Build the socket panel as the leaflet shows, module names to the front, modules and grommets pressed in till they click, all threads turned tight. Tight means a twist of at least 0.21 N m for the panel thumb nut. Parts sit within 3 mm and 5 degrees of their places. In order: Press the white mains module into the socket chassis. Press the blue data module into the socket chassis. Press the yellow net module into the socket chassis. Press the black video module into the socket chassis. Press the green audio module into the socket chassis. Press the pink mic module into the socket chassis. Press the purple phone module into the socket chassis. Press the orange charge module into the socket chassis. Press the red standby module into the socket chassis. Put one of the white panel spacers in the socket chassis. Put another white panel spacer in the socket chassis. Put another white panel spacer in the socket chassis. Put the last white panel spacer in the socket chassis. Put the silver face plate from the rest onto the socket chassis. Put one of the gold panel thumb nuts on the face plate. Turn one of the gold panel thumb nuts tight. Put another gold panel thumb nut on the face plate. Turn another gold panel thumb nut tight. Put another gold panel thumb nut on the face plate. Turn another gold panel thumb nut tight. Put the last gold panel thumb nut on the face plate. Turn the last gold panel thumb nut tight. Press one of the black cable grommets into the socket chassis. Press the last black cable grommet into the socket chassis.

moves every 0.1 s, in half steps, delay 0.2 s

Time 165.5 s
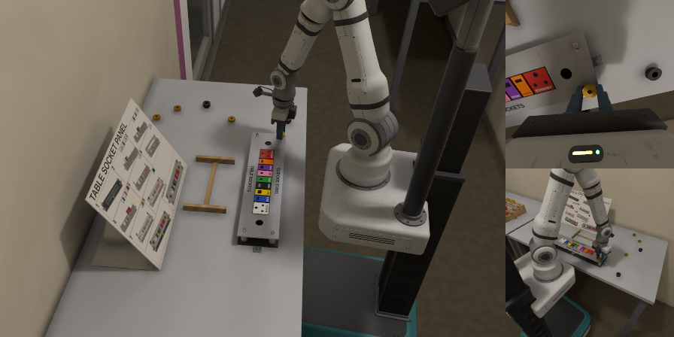C543 R529774584499600500548500588025e560633556

R500502500500626500500
R500502500500626500500
R500502500500626500500
R500502500500628500500
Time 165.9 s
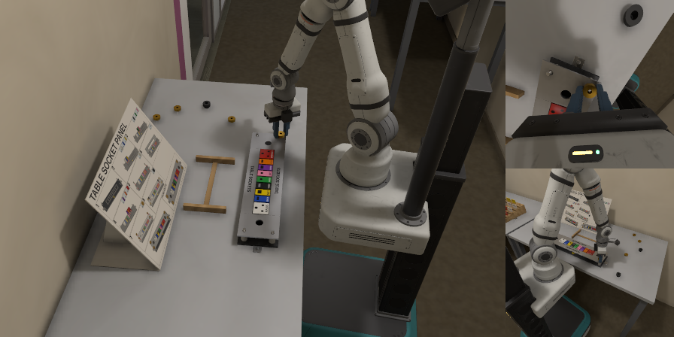C543 R529774584499600500598501518025e560633556

R500502500500628500500
R500502500500626500500
R500502500500626500500
R500502500500626500500
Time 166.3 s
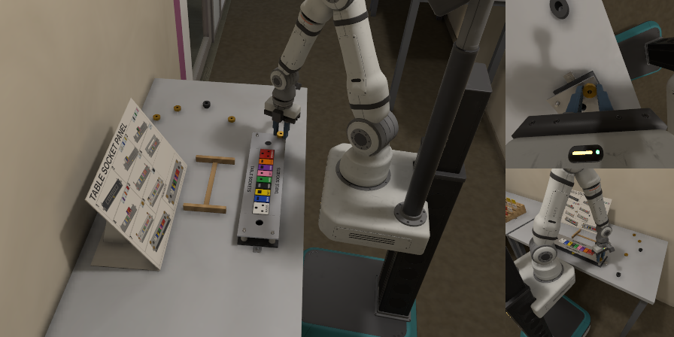C543 R529774584499600500575501434025e560633556

R500502500500626500500
R500502500500626500500
R500502500500610500510
R500502500500528500509
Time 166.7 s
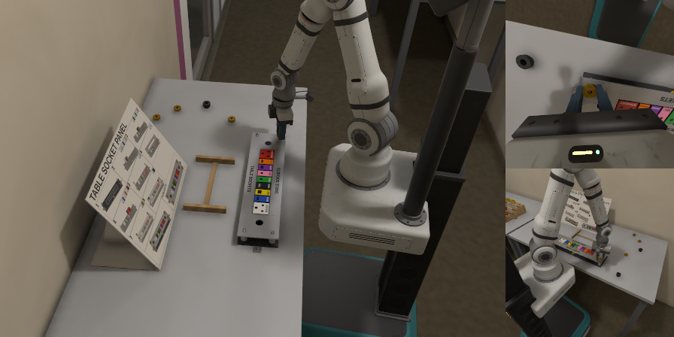C543 R529774584499600501496501400025e560633556

R500502500500436500500
R500502500500384500500
R500502500500374500500
R500502500500374500500
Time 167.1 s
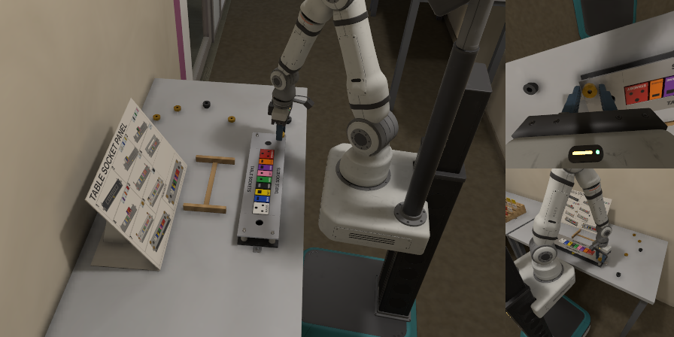C543 R529774584499600501495501400034e560633556

R500502500500374500500
R500502500500374500500
R500502500500374500500
R500502500500374500500
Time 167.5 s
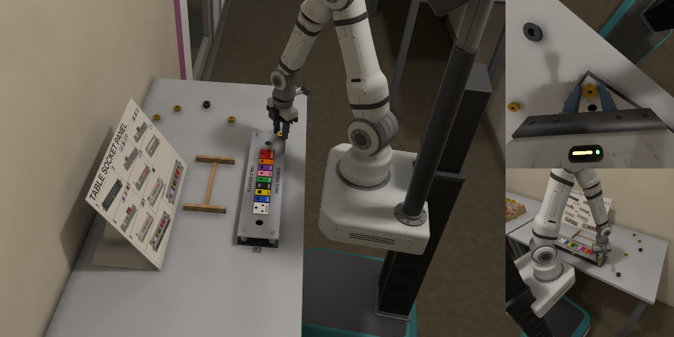C543 R528774584499600501574501433034e560633556

R500502500500374500500
R500502500500374500500
R500502500500374500500
R500502500500374500500
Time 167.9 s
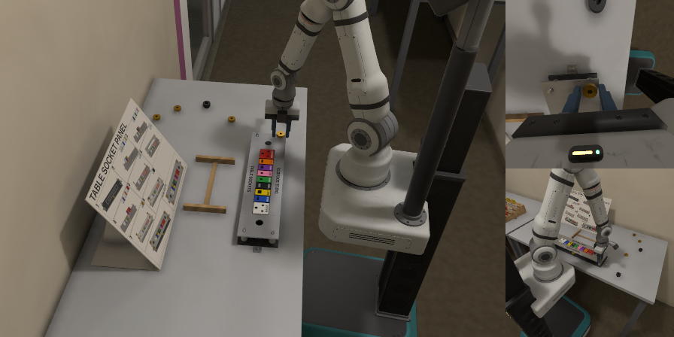C543 R528774584499600501599501516034e560633556

R500502500500374500500
R500502500500374500500
R500502500502374500500
R500502500502374500500
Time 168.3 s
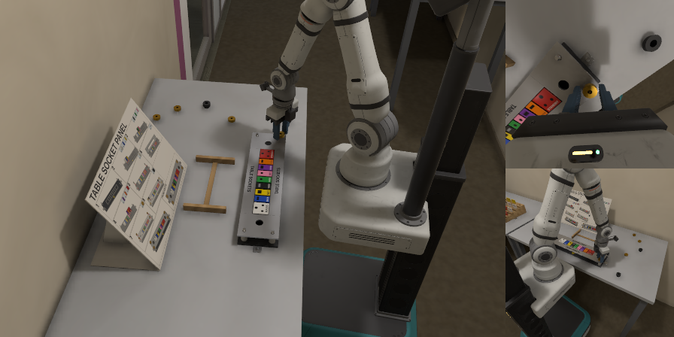C543 R528774584499600500550500587034e560633557

R500502500500374500500
R500502500500374500500
R500502500500374500500
R500502500500374500500
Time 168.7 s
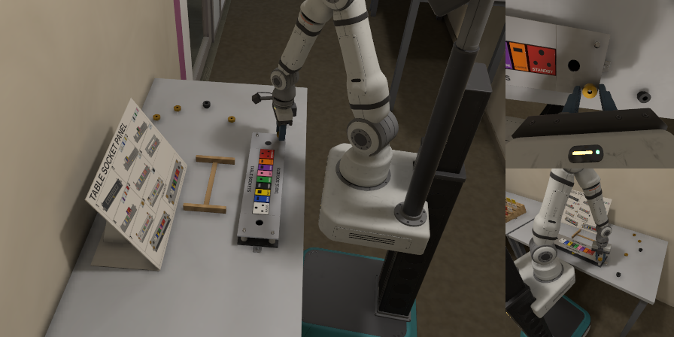C543 R528774584499600500464499593034e560633557

R500502500500374500500
R500502500500374500500
R500502500502382500500
R500502500502424500500
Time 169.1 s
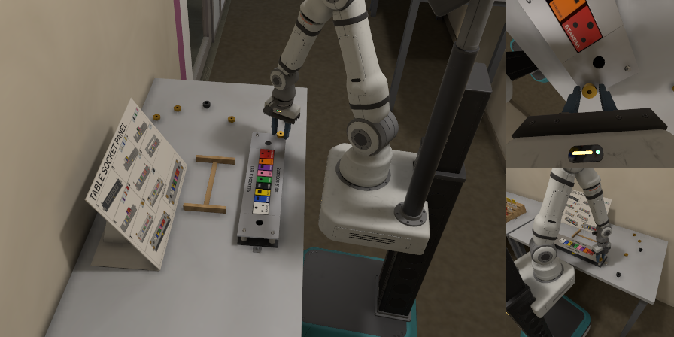C543 R528774584499600500405499530034e559633557

R500502500500470500500
hold
R500502500500500500500
hold
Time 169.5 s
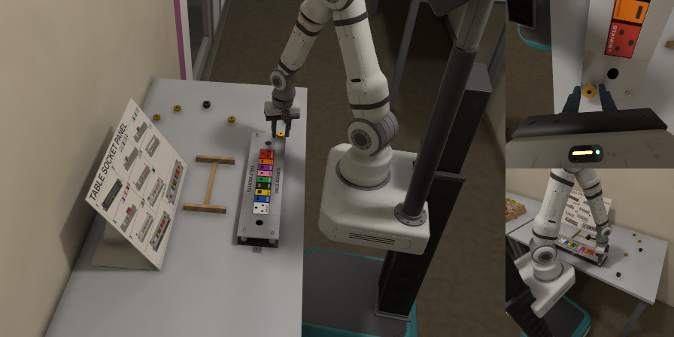C543 R528774584499600500401499485034e559633556

hold
R500502500500500500487
hold
hold
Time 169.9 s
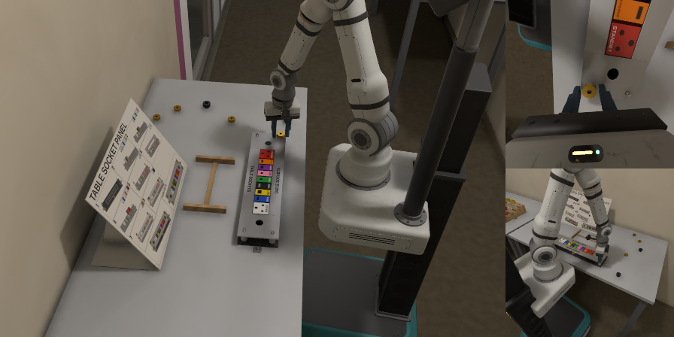C543 R528774584499600501401500485034e559633556

hold
R500502502500508500500
R500502502500550502500
R500502502500596502500
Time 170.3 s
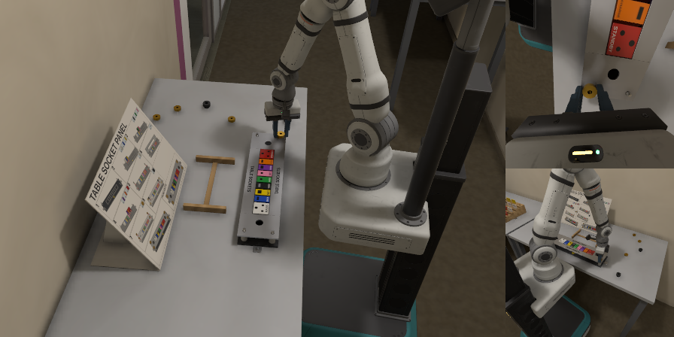C543 R529774584500600500401500487027e559633556

R500502502500620500500
R500502502500626500500
R500502502500628500500
R500502502500628500500
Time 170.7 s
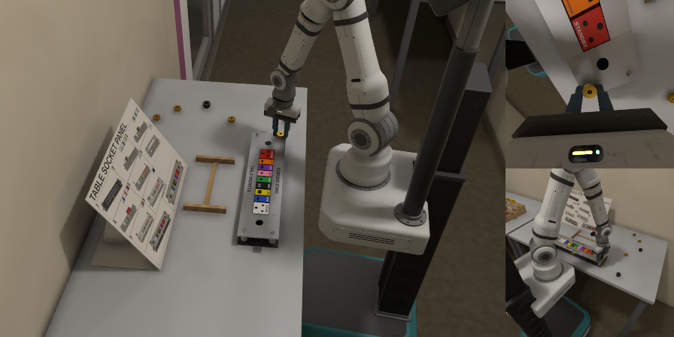C543 R528774584499600500419499558027e560633557

R500502502500626500500
R500502500500628500500
R500502500500628500500
R500502500500626500500
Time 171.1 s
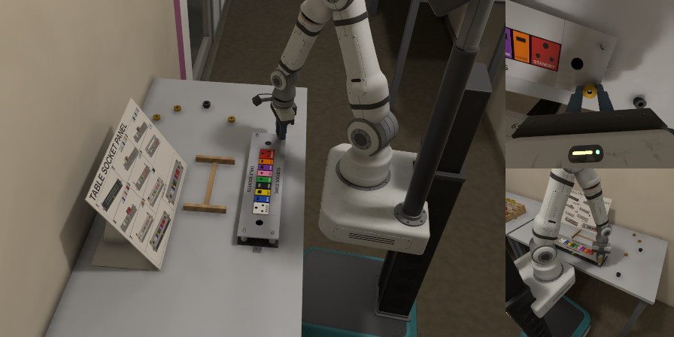C543 R528774584499600501494499600027e559633556

R500502500500626500500
R500502500500626500500
R500502500500626500500
R500502500500626500500
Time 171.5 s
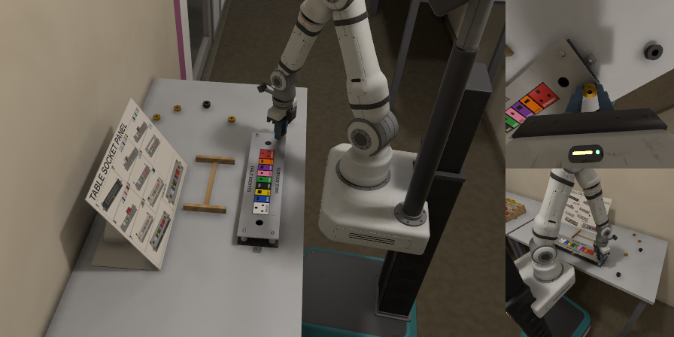C543 R528774584499600501574500567027e559633556

R500502500500626500500
R500502500500626500500
R500502500500626500500
R500502500500626500500
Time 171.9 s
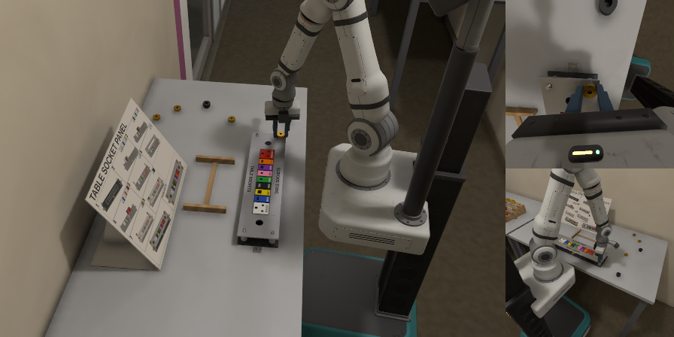C543 R529774584500600501599501484027e559633557

R498502500500626500500
R498502500500626502500
R498502500500626502500
R498502500500628500500
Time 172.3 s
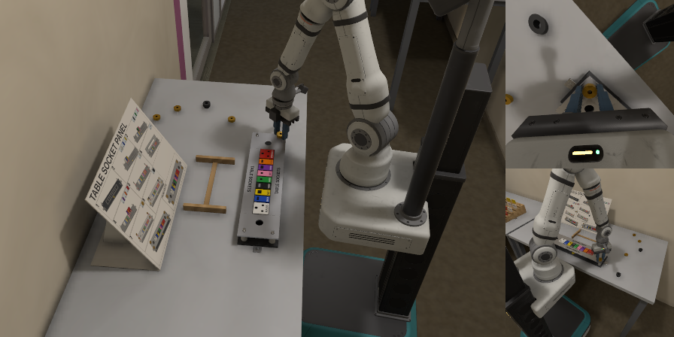C543 R529775584500600501550501413027e559633557

R498502500500628500500
R498502500500610500510
R498502500500526502508
R498502500500436500500
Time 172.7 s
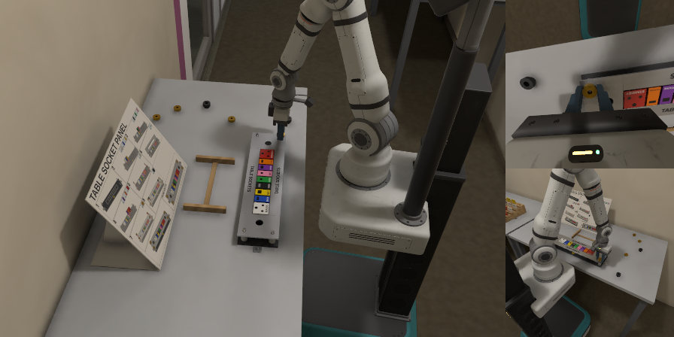C543 R529775584500600500467500406029e559633557

R500502500500386500500
R500502500500374500500
R502502500500374500500
R502502500500374500500
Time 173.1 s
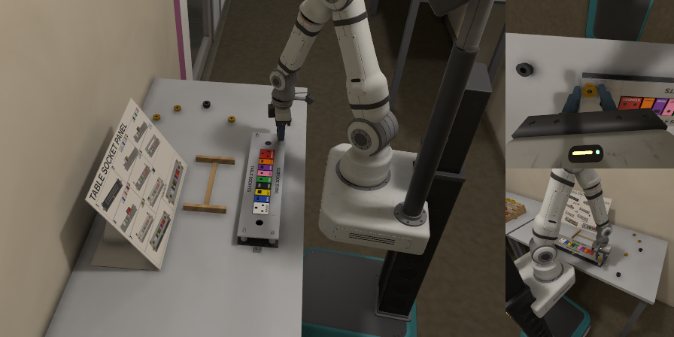C543 R528775584500600500528500404035e559633557

R500502500500374500500
R500502500500374500500
R500502500500374500500
R500502500500374500500
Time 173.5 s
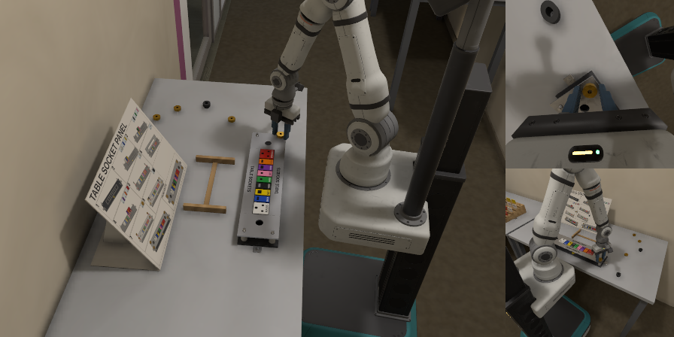C543 R528775584500600501592501461035e559633557

R500502500500374500500
R500502500500374500500
R500502500500374500500
R500502500500374500500
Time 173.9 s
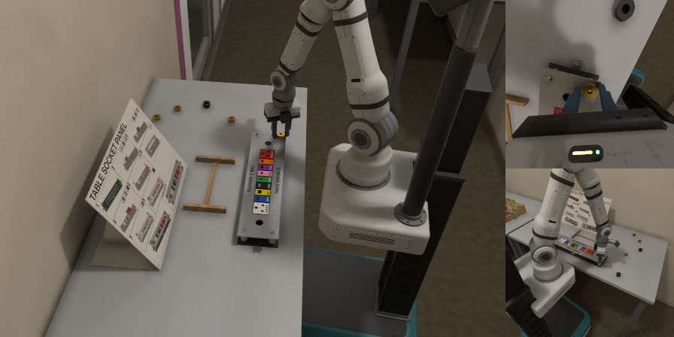C543 R528775584499600501588500547035e559633557

R500502500500374500500
R500502500500374500500
R500502500500374498500
R500502500500374498500
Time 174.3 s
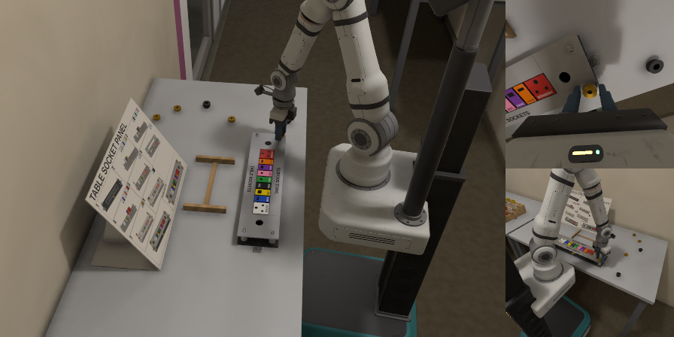C543 R528775584499600500518500598035e559633557

R500502500500374500500
R500502500500374502500
R500502500500374500500
R500502500500374500500
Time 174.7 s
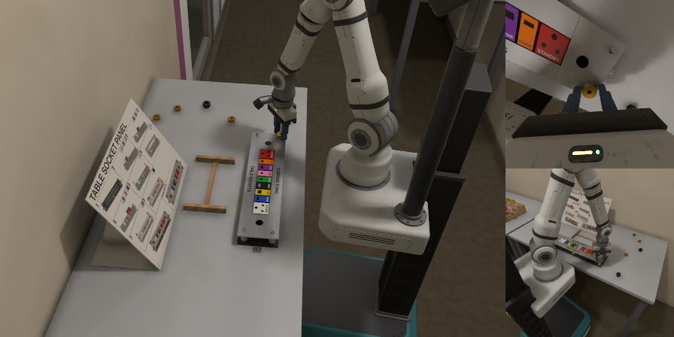C543 R528775584499600500435499576035e559633557

R500502500500374500500
R502502500500382500500
R500502500500424500500
R500502500500470500500
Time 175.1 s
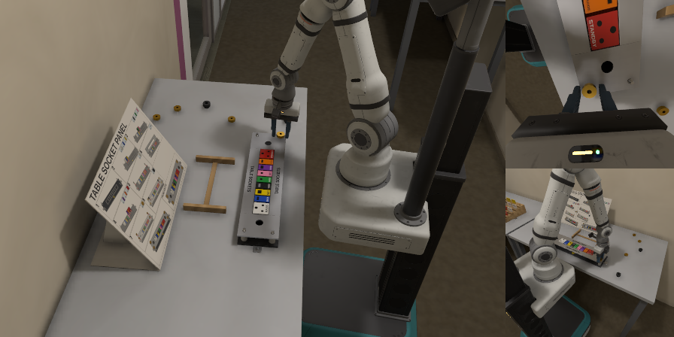C543 R529775584500600500400500499035e559633557

hold
hold
hold
R500502500500500500487
hold
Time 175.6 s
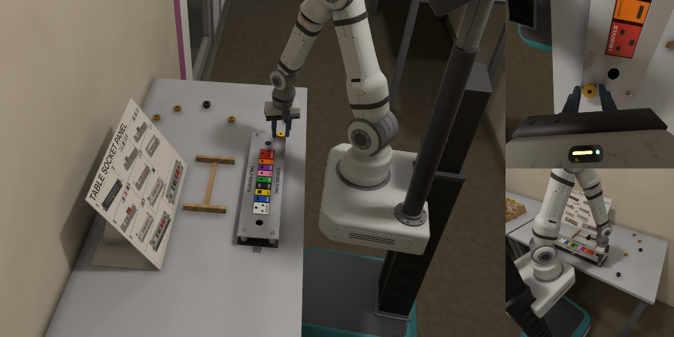C543 R528775584500600500401500486035e559633557

hold
hold
R500502500500526500500
R500504500500574500500
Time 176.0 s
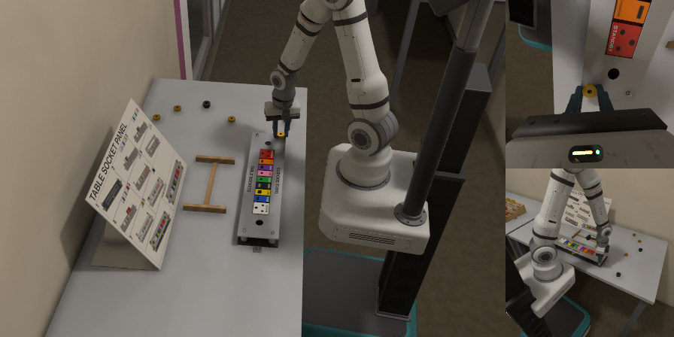C543 R529775584500600500401500485027e559633557

R500504500500610500500
R500504500500624500500
R500504500500626500500
R498504500500626500500
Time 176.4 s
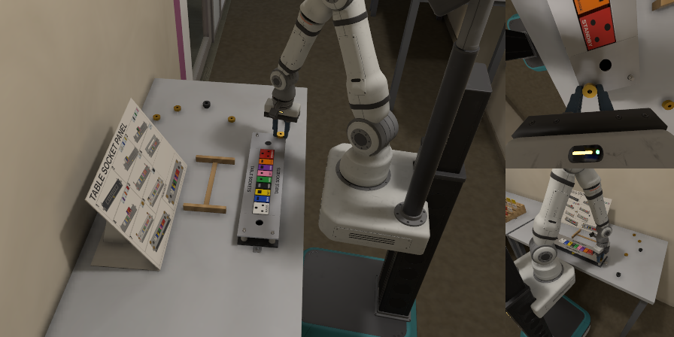C543 R529775584499600500413499549027e559633557

R498504500500626500500
R498504500500626500500
R498504500500626500500
R498504500500626500500
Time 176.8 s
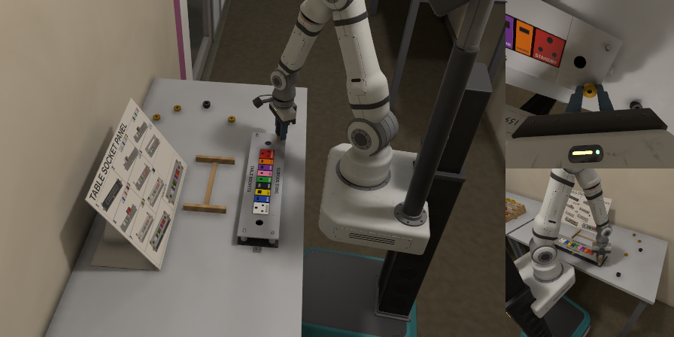C543 R529775584499600500483500599027e559633557

R498504500500626500500
R498504500500626500500
R500504500500626500500
R500504500500626500500
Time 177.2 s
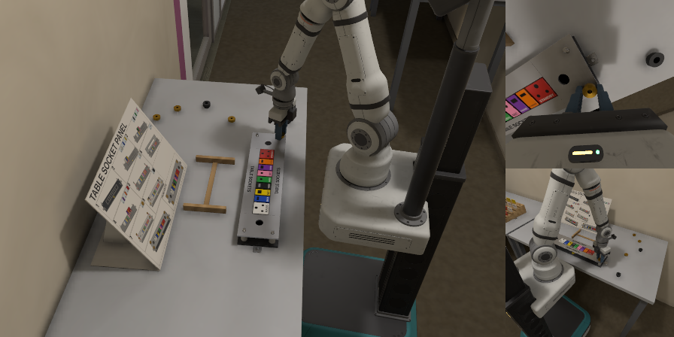C543 R529775584499600501566500575027e559633557

R500504500500628500500
R500504500500628500500
R500504500500626500500
R500504500500626500500
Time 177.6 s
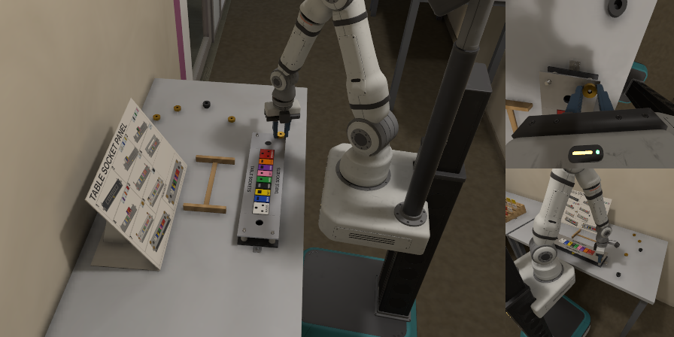C543 R529775584499600501600501495027e559633557

R500504500500626500500
R500504500500626500500
R500504500500626500500
R500504500500626500500
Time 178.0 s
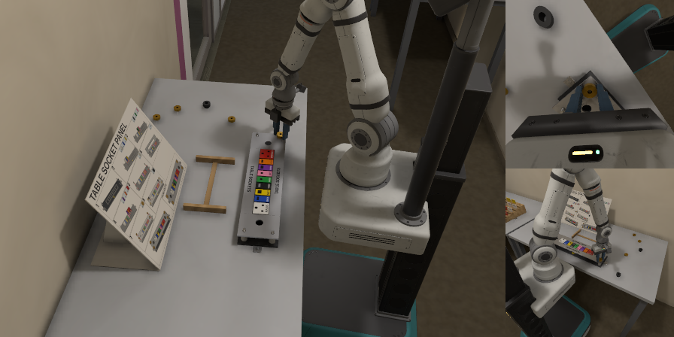C543 R529775584499600501559501419027e559633557

R500504500500626500500
R500504500500626500500
R500504500500572500510
R500504500500478500508
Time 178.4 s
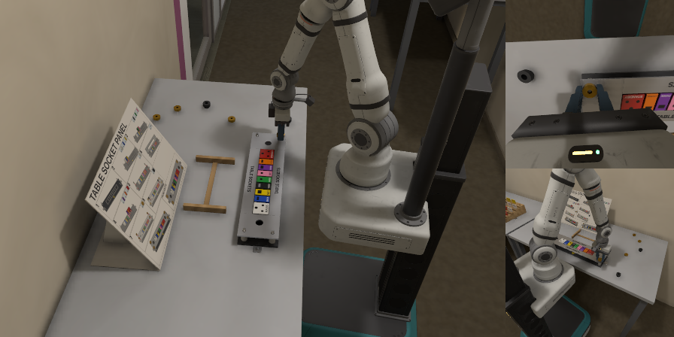C543 R529775584499600501474500403027e559633557

R500502500500404500500
R500502500500376500500
R500502500500374500500
R500502500500374500500
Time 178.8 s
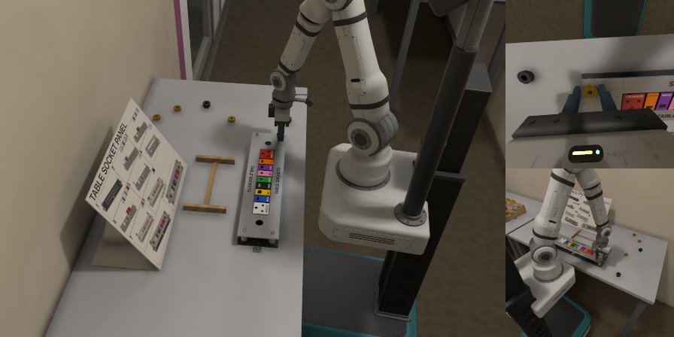C543 R529775584499600501517501401035e559633557

R500502500500374500500
R500502500500374500500
R500502500500374500500
R500502500500372500500
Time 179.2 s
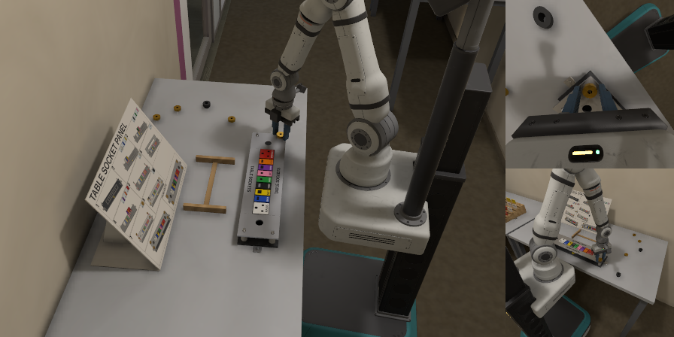C543 R528775584499600501587501451035e559633557

R500502500500372500500
R500502500500374500500
R500502500500374500500
R500502500500374500500
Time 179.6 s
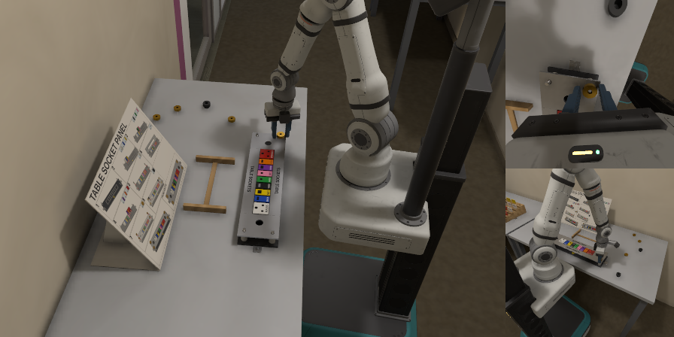C543 R528775584499600501592501538035e559633557

R500502500500374500500
R500502500500374500500
R500502500500372500500
R500502500502372500500
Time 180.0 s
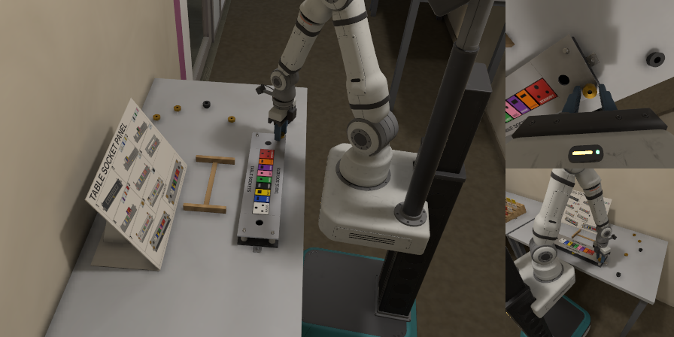C543 R528775584499600500528500596035e559633557

R500502500502374500500
R500502500500374500500
R500502500500374500500
R500502500500374500500
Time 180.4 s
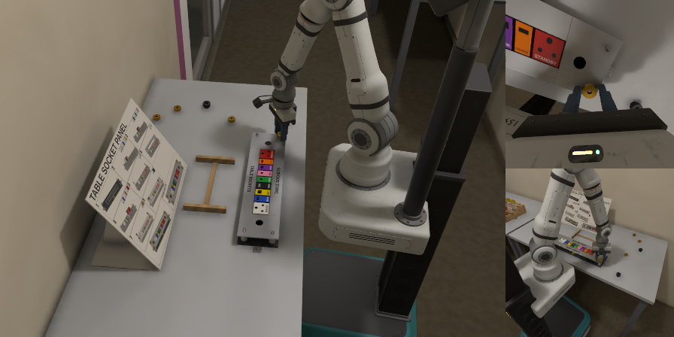C543 R528775584499600500443499582035e559633557

R500502500500426500466
R500502500500522500500
R500502500500596500500
R500502500500624500500
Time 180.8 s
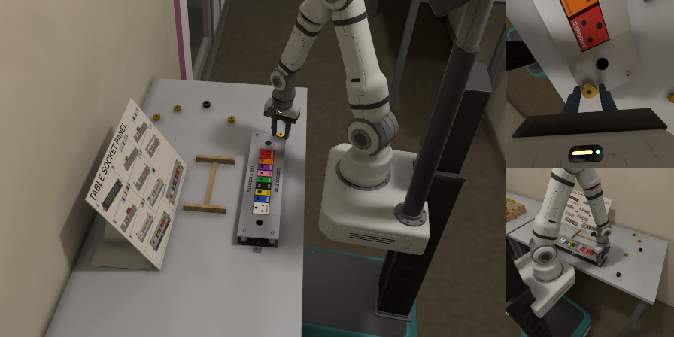C543 R528775584499600500413499549032e559633557

R500502500500626500500
R500502500500626500500
R500502500500626500500
R500502500500628500500
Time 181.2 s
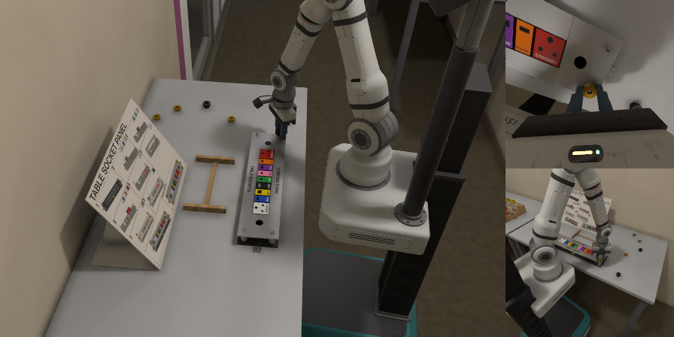C543 R528775584499600500482499598025e559633557

R500502500500628500500
R500502500500626500500
R500502500500612500500
R500502500500590500500
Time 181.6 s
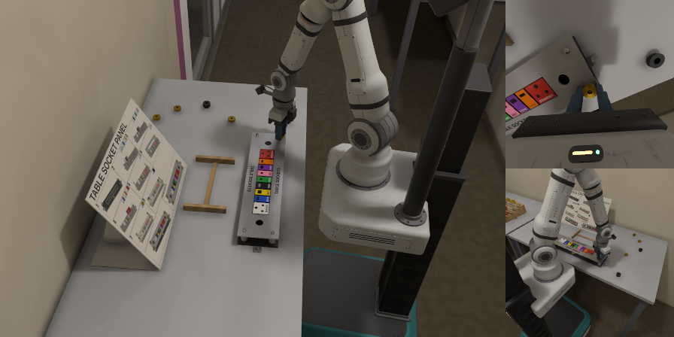C543 R528775584499600501566500575025e559633557

R500502500500572500500
R500502500500564500500
R500502500500562500500
R500502500500562500500
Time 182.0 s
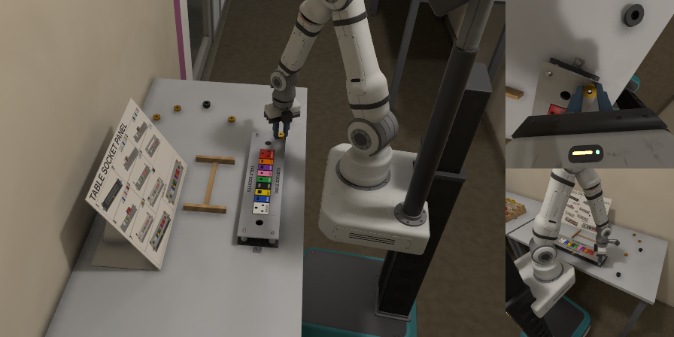C543 R529775584499600501596501529025e559633557

R500502500500564500500
R500502500500564500500
R500502500500562500500
R500502500500562500500
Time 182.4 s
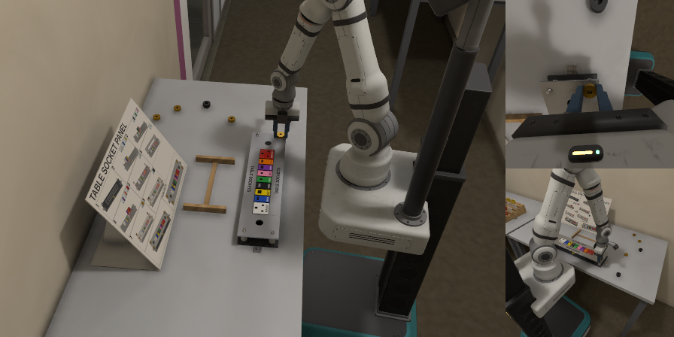C543 R529775584499600501599501484025e559633557

R500502500500564500500
R498502500500564500500
R498502500500562500500
R498502500500562500500
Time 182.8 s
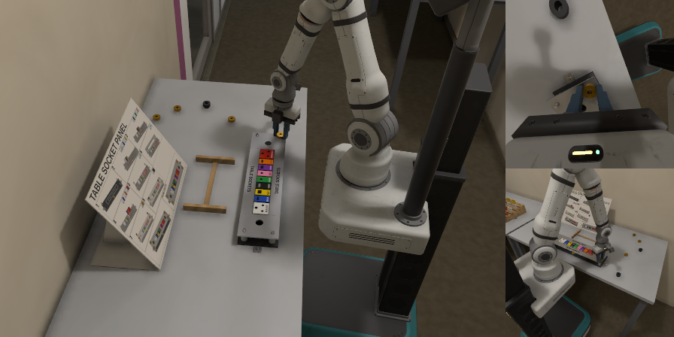C543 R529775584500600501582501443025e559633557

R498502500500550500500
R498502500500526500500
hold
R500502500500498500500
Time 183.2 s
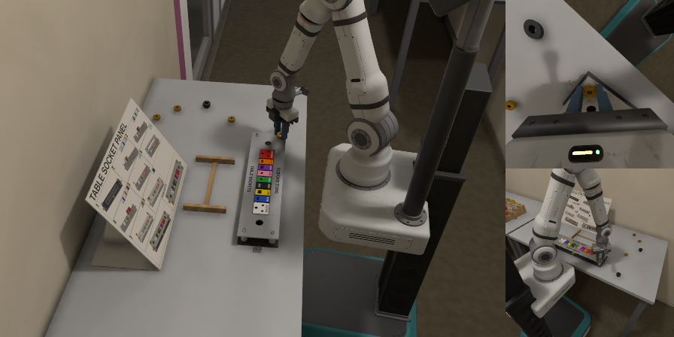C543 R529775584500600501559501419025e559633557

R500502500500496500500
hold
hold
hold
